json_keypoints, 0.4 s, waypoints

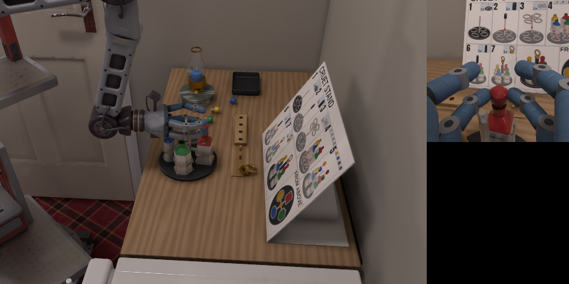R 529 451 152, 66 75 -8, 75 -66 1, 36, tips 18 -26 146, 18 26 147, -18 18 150, -18 -16 150. Base. Camera 1194 -200 827, -54 56 -62, 72 69 0
{"arm": {"points": [450.1, 360.5, 162.3, 507.5, 469.1, 151.9, 549.9, 432.1, 152.4], "thumb": [18.4, -26.1, 146.4], "index": [18.4, 26.1, 146.5], "middle": [-18.4, 17.8, 150.4], "ring": [-18.4, -15.8, 149.9]}, "base": [0.0, 0.0, 0.000]}

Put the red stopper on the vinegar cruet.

{"arm": {"points": [450.6, 360.7, 159.7, 508.1, 469.1, 148.1, 550.3, 432.3, 148.6], "thumb": [18.4, -25.5, 146.7], "index": [18.4, 26.0, 146.6], "middle": [-18.4, 0.4, 144.7], "ring": [-18.4, 1.8, 143.7]}}
